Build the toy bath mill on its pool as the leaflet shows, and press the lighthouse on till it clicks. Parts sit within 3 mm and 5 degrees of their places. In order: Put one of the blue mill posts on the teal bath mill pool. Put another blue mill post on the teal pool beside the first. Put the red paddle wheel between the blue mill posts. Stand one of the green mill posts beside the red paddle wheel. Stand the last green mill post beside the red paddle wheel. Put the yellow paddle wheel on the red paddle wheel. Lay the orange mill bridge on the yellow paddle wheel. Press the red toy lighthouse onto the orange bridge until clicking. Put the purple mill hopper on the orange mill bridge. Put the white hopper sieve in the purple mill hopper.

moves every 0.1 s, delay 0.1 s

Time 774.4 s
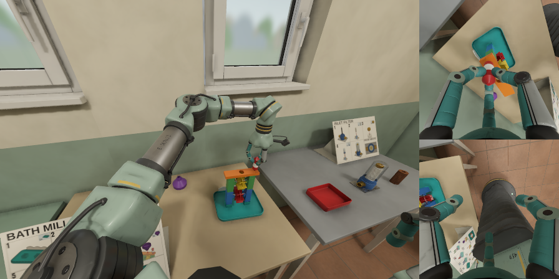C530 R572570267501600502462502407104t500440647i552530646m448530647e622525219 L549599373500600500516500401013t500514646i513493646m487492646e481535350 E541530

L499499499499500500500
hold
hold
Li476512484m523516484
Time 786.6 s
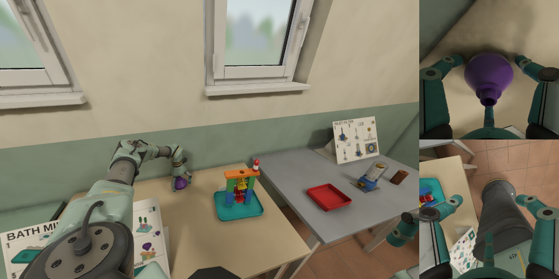C530 R573570267501600502462502407104t500440647i552530646m448530647e622525219 L450668406500600500599500515099t500556647i550471646m450471647e425574349 E541530

Li495503500m504502500
Lt500501500m504503500
Li495503500m504503500
Lt500499500i496503500m504503500
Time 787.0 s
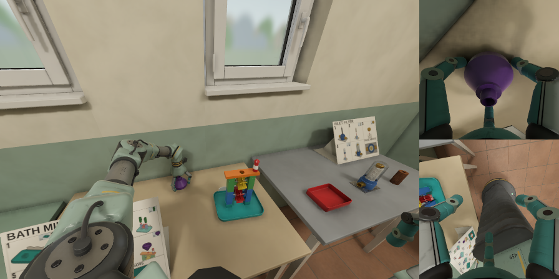C530 R573570267501600502462502407104t500440647i552530646m448530647e622525219 L450668406500600500599500515090t500553647i546474646m453473647e425573349 E541530

L500497499t500497500i496503500m504502500
L500494499t500496500i496503500m504502500
L500489498t500496500i500499500m500499500
L499481497t500499500i498500500m502500500
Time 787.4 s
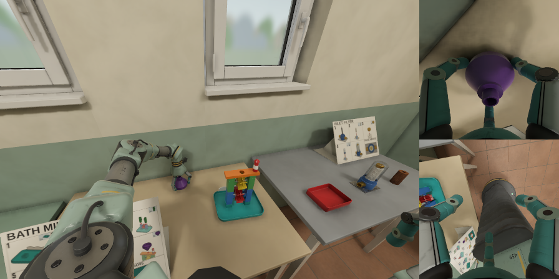C530 R573570267501600502462502407104t500440647i552530646m448530647e622525219 L450668406500600500599500515085t500551647i543476647m456475647e425573349 E541530

L498475495t500494499i491504499m509505499
L492469491t500489498i483510497m517510497
L487467484t500485498i479512496m521512496
L481469477
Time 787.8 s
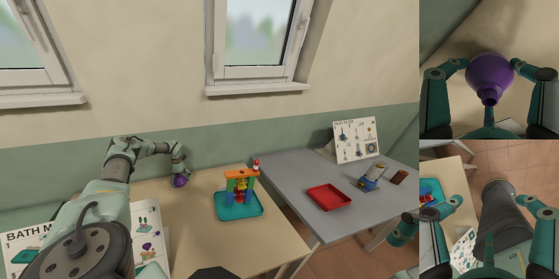C530 R573570267501600502462502407104t500440647i552530646m448530647e622525219 L449660405500600500599500515082t500549646i542476646m456475646e420569347 E541530

L480474474
L482481477
L487486482
L493492490
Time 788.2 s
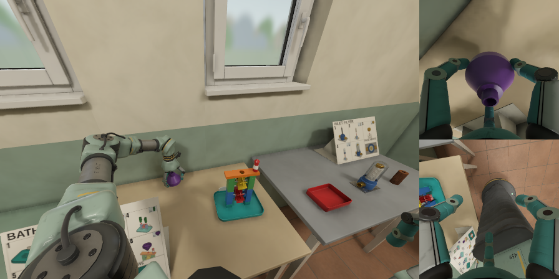C530 R573570267501600502462502407104t500440647i552530646m448530647e622525219 L442651397500600500599500515081t500549646i541477646m457476646e408563341 E541530

L497496495
L499498498
hold
hold
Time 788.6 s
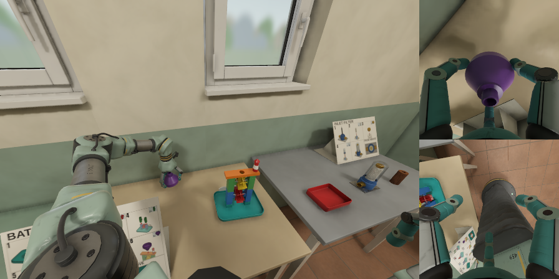C530 R573570268501600502462502407104t500440647i552530646m448530647e622525219 L440649394500600500599500515081t500549646i541477646m457476646e405563339 E541530

B500500501
B497501509
B492504525
B487506542
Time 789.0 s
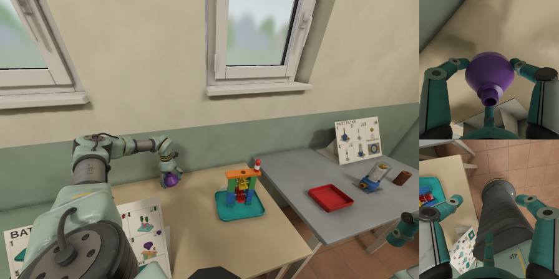C530 R572570267500600502462502408104t500440647i552530646m448530647e621525219 L439649394500600500599500515081t500549646i541477646m457476646e403563339 E541530

B483507556
B480508564
B479509567
B481509565
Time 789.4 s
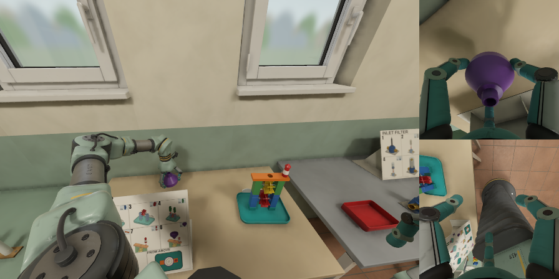C530 R573569267501600502462502407104t500440647i552530646m448530647e623525219 L440649394500600500599500515081t500549646i541477646m457476646e405563338 E541530

B483507557
B487506544
B492504527
B497502513
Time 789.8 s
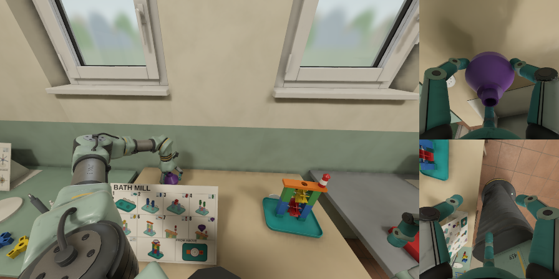C530 R574570268501600502462502407104t500440647i552530646m448530647e624525219 L441649394501600500599499515081t500549646i541477646m457476646e406563339 E541530

Li480510496m521510497 B498503513
B497508527
B495513545
B494517558
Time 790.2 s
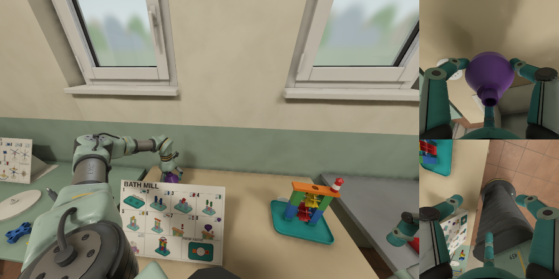C530 R573570268500600502462502408104t500440647i552530646m448530647e621525217 L439649395500600500599500515081t500549646i542477646m457475647e405563341 E541530

B492519566
B492520568
B492519564
B494516555
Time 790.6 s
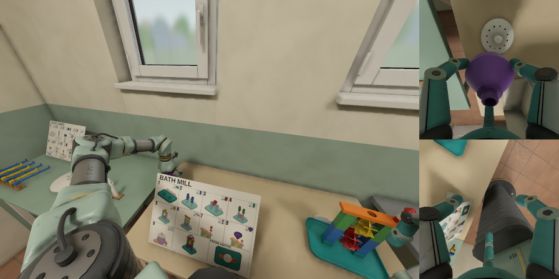C530 R573569267501600501462502407104t500440647i552530646m448530647e623525219 L440650394501600500599499515081t500549646i541477646m457475647e405563338 E541530

B495512541
B497506524
hold
hold
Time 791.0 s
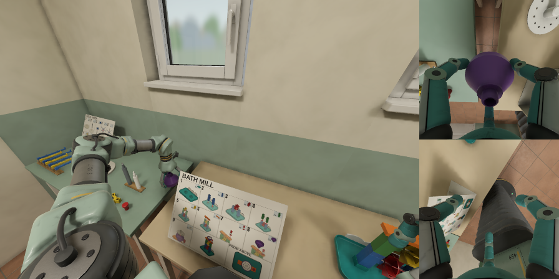C530 R574570267501600501462502407104t500440647i552530646m448530647e624525218 L441650394501600500599499515081t500549646i541477646m457475647e406563339 E541530

hold
hold
hold
hold
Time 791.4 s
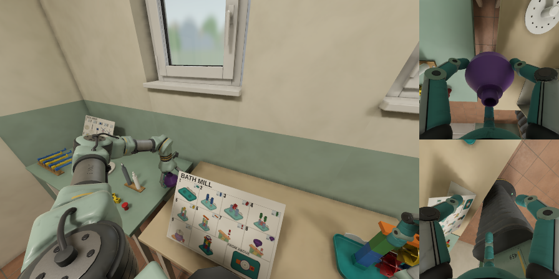C530 R573570268501600502462502407104t500440647i552530646m448530647e622525219 L440649394500600500599500515081t500549646i541477646m457475647e404563339 E541530

hold
hold
hold
hold
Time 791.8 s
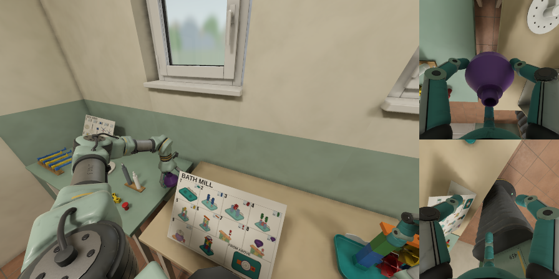C530 R573570267501600502462502407104t500440647i552530646m448530647e623525219 L440649394500600500599500515081t500549646i541477646m457475647e405563339 E541530

hold
E498500
E483500
E455500
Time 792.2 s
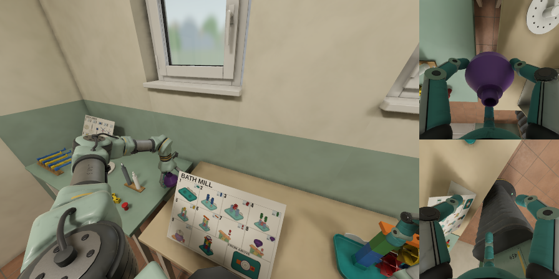C530 R573570268501600502463502407104t500440647i552530646m448530647e622525220 L439649394500600500599500515081t500549646i541477646m457475647e404563338 E540530

E423500
E401500
E399500
E419500
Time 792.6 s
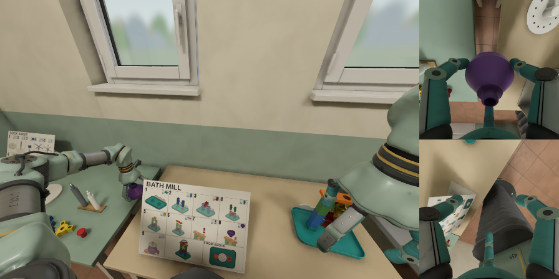C530 R557570289500600502493502400104t500440647i552530646m448530647e619525258 L391649368500600500589500545081t500549646i541477646m457475647e375563305 E522530

hold
hold
hold
Lm521509496
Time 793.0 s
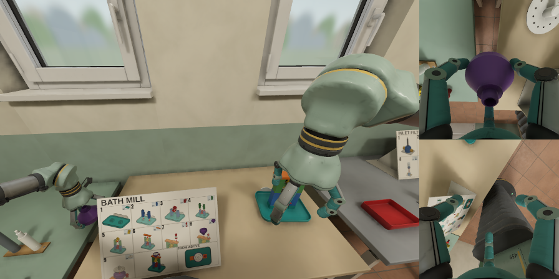C530 R542570301500600502515502401104t500440647i552530646m448530647e609525285 L363649342500600500577500563081t500549646i541477646m457475647e361563276 E510530

hold
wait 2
L506493500499501498500
L512487502498503496500
L521478506497505493500
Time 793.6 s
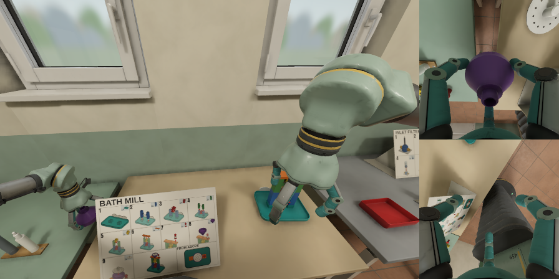C530 R541570301500600502515502401104t500440647i552530646m448530647e609525285 L363649341501600500577500563081t500549646i542477646m457475647e360563276 E510530

L529471508496508490500
L537463511494510487500
L542458512493511485500
L544456513493511484500
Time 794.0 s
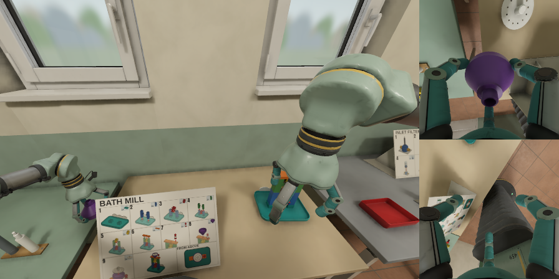C530 R541570301500600502515502401104t500440647i552530646m448530647e609525285 L374638345514599493583492555081t500549646i542477646m457475647e363560282 E510530

L544455513493512484500
L544456513493512484500
L544456513493512484500
R499499499502498501500 L545456513493511484500i479509496m521510496
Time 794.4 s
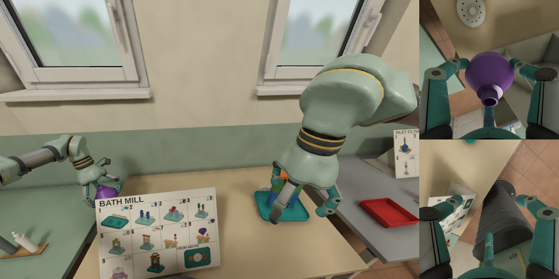C530 R541570301500600502515502401104t500440647i552530646m448530647e609525285 L389624349530594482587480545081t500549646i542477646m457475647e368557289 E510530

R497499501504496503500 L545456513494511483500
R494499505508492508500 L545457513495510483500
R490499508512487512500 L544457512496510482500
R485500512517482516500 L545457512496509482500
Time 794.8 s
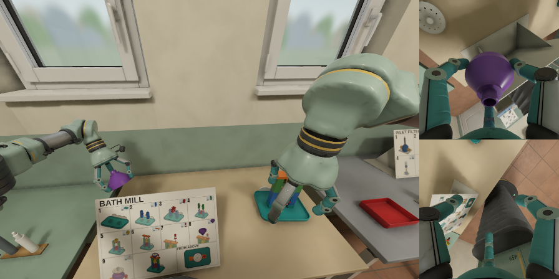C530 R540570302496600506520507402104t500440647i552530646m448530647e610526284 L405608354546584470587465534081t500548646i541476646m457475647e377552301 E510530

R481500516521478519500 L546457511497509481500
R479500518524476520500 L547461509497509481500
R479500519527476520500 L548465505497509481500
R478501518529477519500 L550474498497508481500
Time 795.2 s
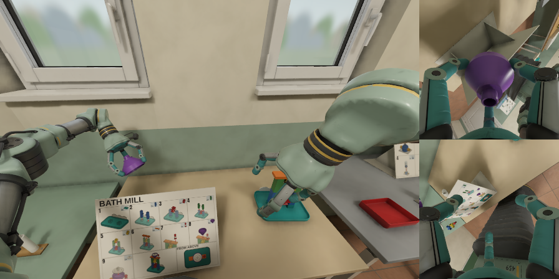C530 R532570308470592525539536415104t500440647i552530646m448530647e616537283 L422592359560570461580446526081t500548647i541476646m457475647e388549311 E510530

R478502518531479518500 L553482491498507481500
R479505517532481516500 L556492483499506480500e500516503
R480509516534482515500 L558496478499505479500e496520500
R482515514536485514500 L559499476499504479500e495526498
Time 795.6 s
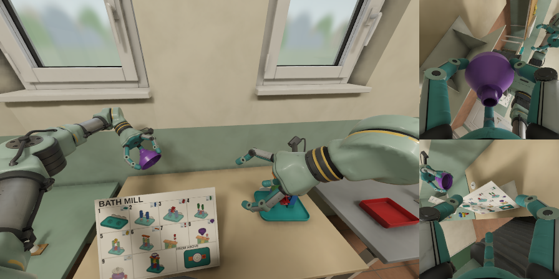C530 R523570316442568544546572448104t500440647i552530646m448530647e622554279 L441585357570553452567429520081t500548647i541476646m457475647e392552314 E510530

R485520512537487514500 L559500476500503479500
R487525511538490513500 L559501476500503479500
R487527510537492512500 L560501476500502479500
R485525510533494510500e486577476 L560501476500502479500e512527506
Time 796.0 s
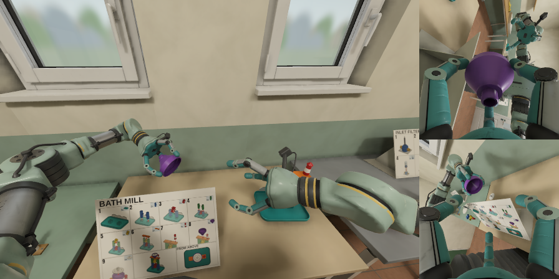C530 R516576322424533556537593495104t500440647i552530646m448530647e626578272 L463585349579532448547413517081t500548647i541476646m457475647e390561314 E510530

R483521511527495509500e477569483 L559501476500502479500
R481514512519497506500e473554494 L554501478500502481500
R482508512511498504500e474538502 L548500480500502483500
R485502510e479523507 L536499485500502487500
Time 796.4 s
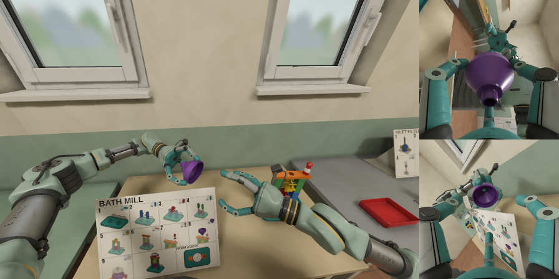C530 R509584327418502557525591533104t500440647i552530646m448530647e616606265 L487584340583509445521404516081t500548647i541476646m457475647e396573317 E510530

R489500507 L525500489500501491500
L513499494500500495500
Re494506501 L506499496
hold
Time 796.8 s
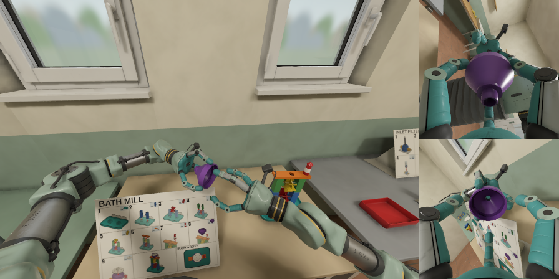C530 R506585330417500556524591535104t500440647i552530646m448530647e612610267 L495584337583500443511402516081t500548647i541476646m457475647e400577317 E510530

R499499498
hold
hold
hold
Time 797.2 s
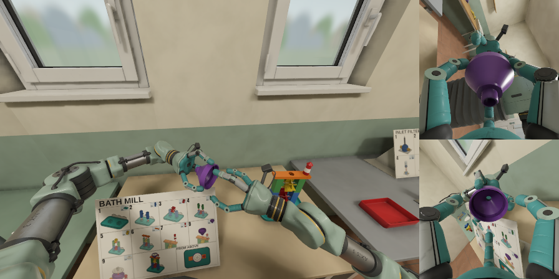C530 R506585330417500556524591535104t500440647i552530646m448530647e612612266 L496585337583500444511402516081t500548647i541476646m457475647e400577318 E510530

hold
hold
R501498498 L499499498
hold
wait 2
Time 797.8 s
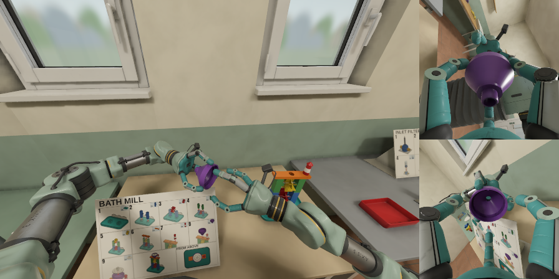C530 R506585330417500556524591535104t500440647i552530646m448530647e612611266 L495585337583500444511402516081t500548647i541476646m457475647e399577317 E510530

R499499500e495505501
R496499501
R493499503
R490498504501501501500e485509507
R488498506e483510509
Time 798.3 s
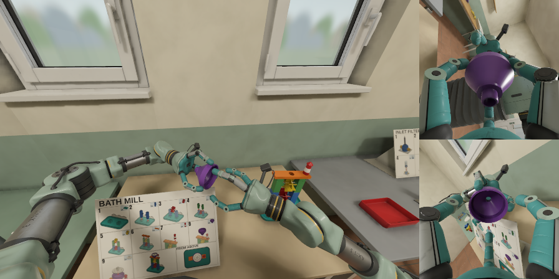C530 R505584331417500556524591535104t500440647i552530646m448530647e610613267 L495585337583500444511402516081t500548647i541476646m457475647e399577317 E510530

R487498507e483508510
R488498507e487504511
R490498505e490501509
R494499503e493501506
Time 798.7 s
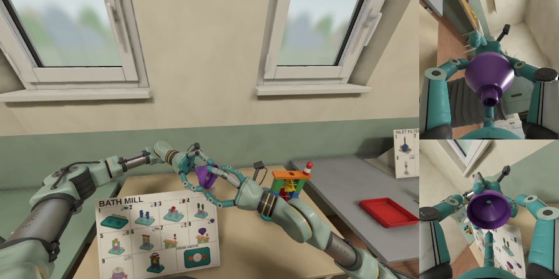C530 R500584333418499557523591535104t500440647i552530646m448530647e604616270 L495585337583500444511402516081t500548647i541476646m457475647e399577317 E510530

R496499501
hold
hold
R500498499
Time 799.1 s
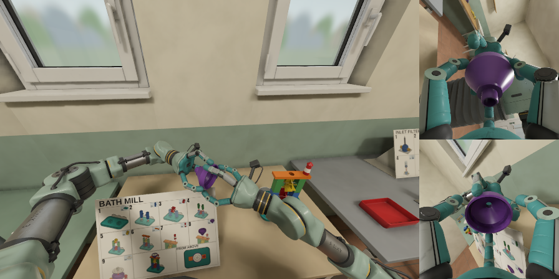C530 R498584335418499557523591535104t500440647i552530646m448530647e602617272 L495585337583500444511402516081t500548647i541476646m457475647e399577317 E510530

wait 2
Rt500508500i495497500m504497500
hold
Rm505498500
Rt500501500i495497500m505498500
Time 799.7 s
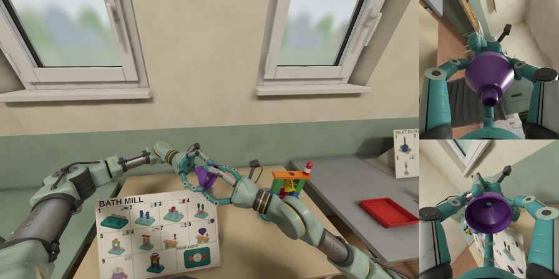C530 R498584335418499557523591535093t500447647i548528646m452527647e602617272 L495585337583500444511402516081t500548647i541476646m457475647e399577317 E510530

Ri495497500m505498500
Rm504497500
Rt500501500i496497500m500499500
Rt500504500i496497500m499500500
Rt500505500i496497500
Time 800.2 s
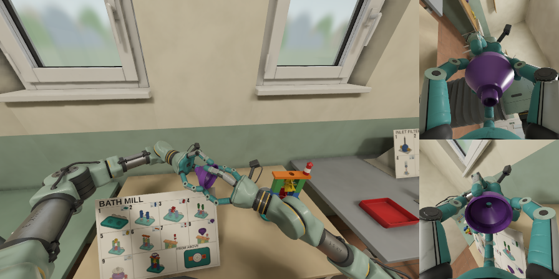C530 R498584335418499557523591535088t500447647i543525646m454526647e602617272 L495585337583500444511402516081t500548647i541476646m457475647e399577317 E510530

Rt500505500i500500501
Rt500505500 Lm521509496
Rt500503500i495497500m506497500 Lt500503500i494502500m505502500
Rt500508499i487493498m513493499 Lt500514499i509495500m491495500
Rt500513498i481489496m520488498
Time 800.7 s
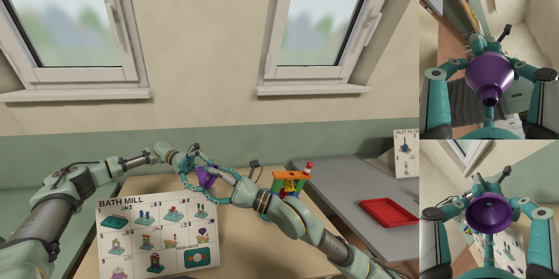C530 R498584335418499557523591535083t500452647i541524647m455526647e602617272 L495585337583500444511402516085t500552647i543476647m456474647e399577317 E510530

Rt500514498 Lt500513499i509495500m491494500
Rm518489497 Lt500501500i507496499m495497499
Lt500495501i502499500m499500500
Lm502501500
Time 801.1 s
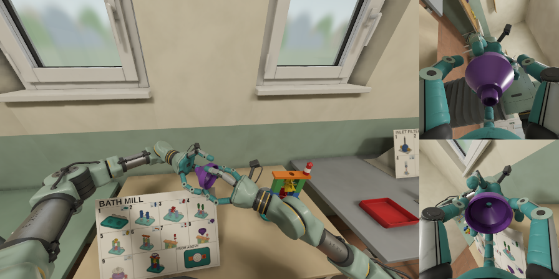C530 R498584335418499557523591535081t500452647i540523647m455526647e602617272 L495585337583500444511402516105t500562646i551470646m448469647e399577317 E510530

Ri482491496 Li498501500
Lt500498500m502501500
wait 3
L497499501
L493499504
